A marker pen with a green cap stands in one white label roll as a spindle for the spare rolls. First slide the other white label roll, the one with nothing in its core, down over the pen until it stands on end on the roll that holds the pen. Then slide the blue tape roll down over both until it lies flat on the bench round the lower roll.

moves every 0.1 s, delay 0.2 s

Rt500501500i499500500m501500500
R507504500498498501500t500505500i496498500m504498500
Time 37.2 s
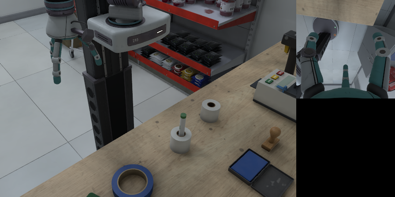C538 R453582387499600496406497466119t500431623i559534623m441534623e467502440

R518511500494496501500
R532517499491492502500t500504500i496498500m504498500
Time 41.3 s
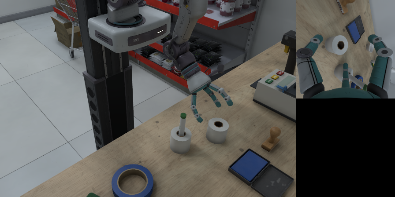C538 R552633406554564446462461416106t500440623i551530623m449530623e528539431

R498499500
R499501499
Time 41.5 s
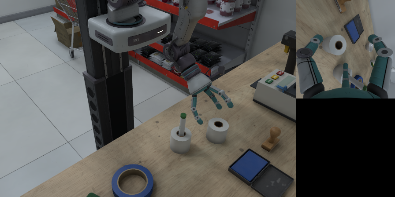C538 R552633406554564445461461416106t500440623i551530623m449530623e527540430

R505512494
R510523490
R512525488
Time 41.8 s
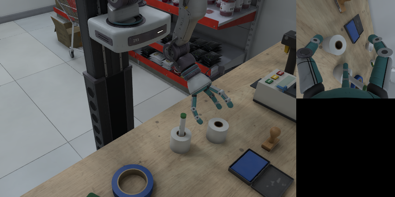C538 R552633406554564445461461417106t500440623i551530623m449530623e527540430

R509521490500500500500
R504512495
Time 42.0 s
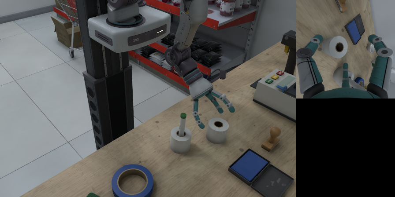C538 R554638404554564445461461416106t500440623i551530623m449530623e528544429

hold
R499499500
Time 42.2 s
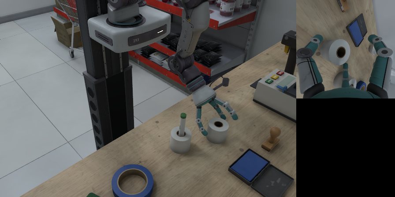C538 R557642401554564445461461416106t500440623i551530623m449530623e529549428

hold
Rt500508500m508495500
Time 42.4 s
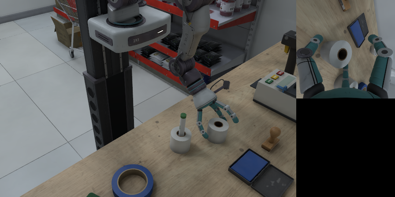C538 R557644401554564445461461416106t500440623i551530623m449530623e529550428

Rt500514501m520488502
Rt500513500
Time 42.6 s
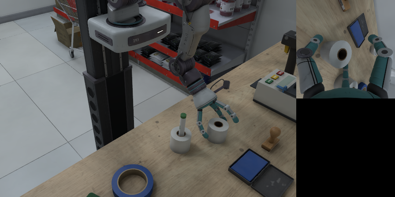C538 R557643401554564445461461416106t500440623i551530623m449530623e529550428

Rt500509500m520489499
Rt500505499m519489497
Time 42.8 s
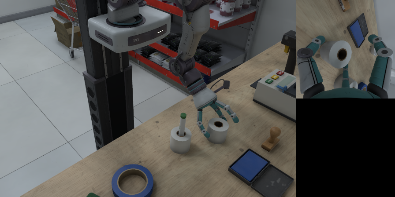C538 R557643401554564445461461416095t500448623i551530623m456525624e529550428

Rt500506499m519489496
Rt500511497m519489495
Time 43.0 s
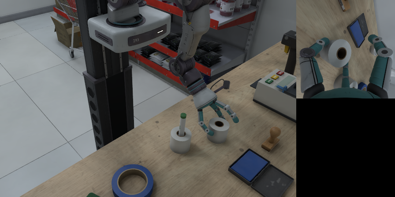C538 R557643401554564445461461416083t500454623i551530623m467519625e529550428

Rt500517497m519489494
Rt500522496
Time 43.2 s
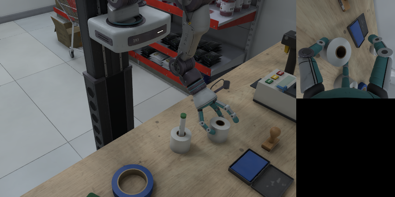C538 R557643401554564445461461416081t500452623i551530623m470517625e529550428

Rt500526496m519489494
Rt500529496
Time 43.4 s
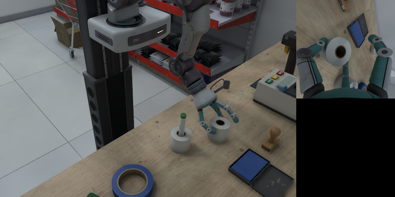C538 R557643401554564445461461416080t500452622i551530623m472516625e529550428

hold
hold
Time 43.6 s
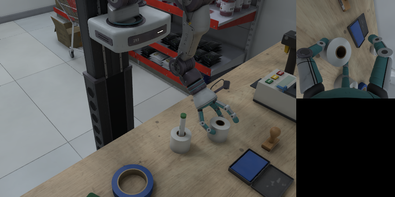C538 R557644401554564445461461416080t500454622i551530623m470517625e529550428

hold
hold
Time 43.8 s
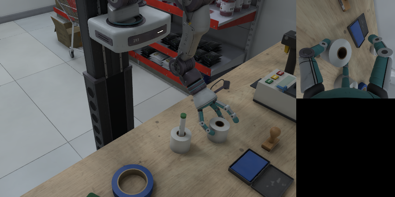C538 R557644401554564445461461416080t500458622i551530623m467519625e529550428

R498499500
hold
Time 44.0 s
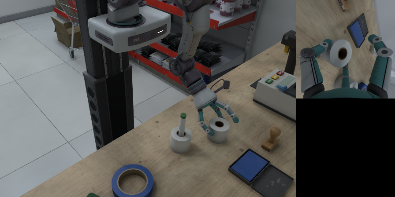C538 R557643401554564445461461416080t500459623i551530623m466520625e529550428

R498499501
hold
hold
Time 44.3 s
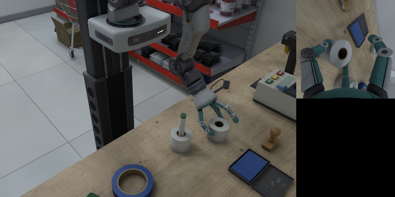C538 R557643401554564445461461416080t500459623i551530623m466520625e529550428

hold
R498497500
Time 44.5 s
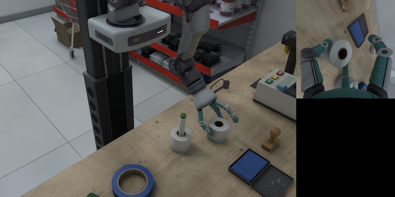C538 R557643401554564445461461416080t500459623i551530623m466520626e529550428

R498491500e500492500
R498484500e500484500
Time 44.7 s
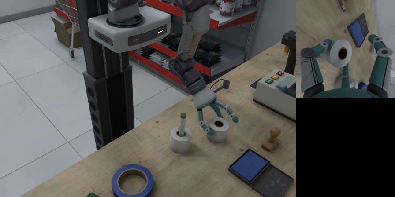C538 R557643401554564445461461416080t500459623i551530623m466520626e529550428

R499477500e500477500
R498472500e499472501
